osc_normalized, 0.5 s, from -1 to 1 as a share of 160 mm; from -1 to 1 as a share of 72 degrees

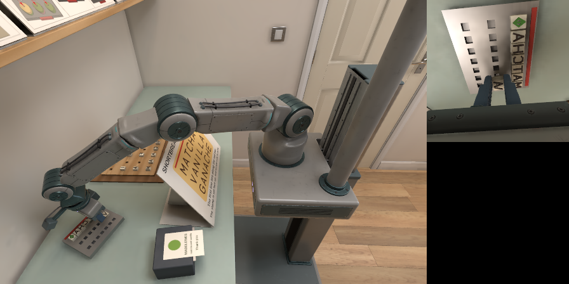R 697 226 47, -2 -18 -98, 93 -37 5, 19. Base. Camera 265 620 710, 6 -77 -64, -100 -5 -3

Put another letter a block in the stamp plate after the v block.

[0.000, 0.000, -0.069, 0.000, 0.000, 0.000, 0.83, 0.000, 0.000, 0.000]
